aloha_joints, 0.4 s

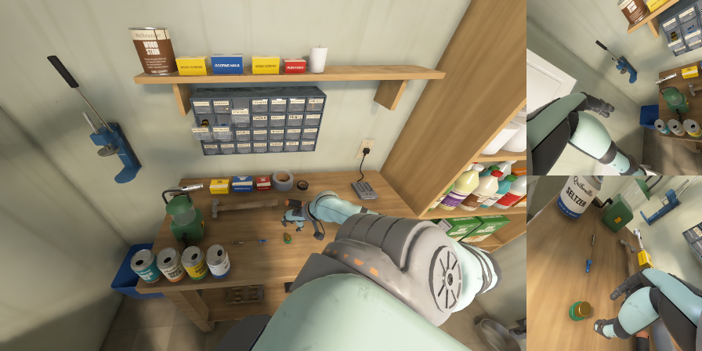R joints -42 47 17 126 69 -56 0, 224 -435 82, 3 -9 -100, 97 26 0, 22, tips 13 15 105, 13 64 105, 5 36 62. L joints 144 47 -73 100 -110 121 -135, 280 -9 626, 0 0 -100, -100 0 0, 81, tips 13 10 103, 18 -89 104, 3 -89 105. Torso joints 429. Camera 47 -66 672, 50 -58 -65, -76 -65 0
[2.507, 0.828, -1.277, 1.752, -1.913, 2.112, -2.348, 1.00, 0.013, 0.010, 0.103, 0.018, -0.089, 0.104, 0.003, -0.089, 0.105, -0.734, 0.812, 0.297, 2.191, 1.203, -0.980, -0.005, 0.27, 0.013, 0.015, 0.105, 0.013, 0.064, 0.105, 0.005, 0.036, 0.062, 0.429]

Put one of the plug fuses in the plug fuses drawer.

[2.507, 0.828, -1.277, 1.752, -1.913, 2.112, -2.348, 1.00, 0.013, 0.010, 0.103, 0.018, -0.089, 0.104, 0.003, -0.089, 0.105, -0.696, 0.760, 0.226, 2.133, 1.135, -0.940, -0.049, 0.27, 0.013, 0.015, 0.105, 0.013, 0.064, 0.105, 0.005, 0.036, 0.062, 0.429]
